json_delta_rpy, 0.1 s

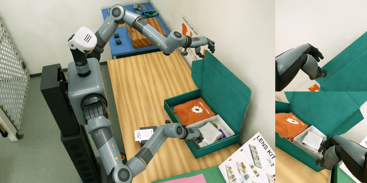R 556 -269 118, 16 2 -99, 98 12 16, 25, tips 17 26 123, 25 68 125, 6 68 124, -14 68 121. L 722 10 485, 51 0 -86, -86 1 -51, 39, tips 16 -19 123, 26 -75 125, 6 -75 124, -15 -75 121. Base. Camera 150 -935 1214, 12 71 -69, 97 -23 -6

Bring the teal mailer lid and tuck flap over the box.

{"right": {"position": {"x": 0.0, "y": 1.2, "z": -2.3}, "rotation": {"roll": -0.1, "pitch": 0.4, "yaw": 0.0}, "grip": 0.24, "ring": {"ring_x": 0.0, "ring_y": -0.9, "ring_z": 0.0}}}
